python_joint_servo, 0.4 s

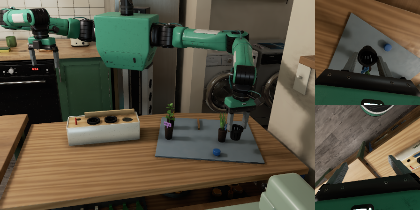R joints 108 50 -92 111 -75 97 -118, 525 -225 271, 0 0 -100, 0 100 0, 110. L joints 101 70 -109 69 -83 83 29, 595 656 120, 0 0 -100, 52 -86 0, 52. Torso joints 647. Base. Camera 1609 607 643, -88 -24 -41, -27 96 2
right.servo_j([1.887, 0.864, -1.606, 1.935, -1.307, 1.688, -2.059])
right.gripper.move(0.110)
left.servo_j([1.766, 1.219, -1.904, 1.196, -1.456, 1.453, 0.502])
left.gripper.move(0.052)
torso.move(0.647)
base.move(0.000, 0.000, 0.000)

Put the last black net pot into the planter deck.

right.servo_j([1.889, 0.863, -1.605, 1.933, -1.304, 1.690, -2.060])
left.servo_j([1.922, 1.214, -1.906, 1.342, -1.454, 1.589, 0.551])
left.gripper.move(0.051)
torso.move(0.646)
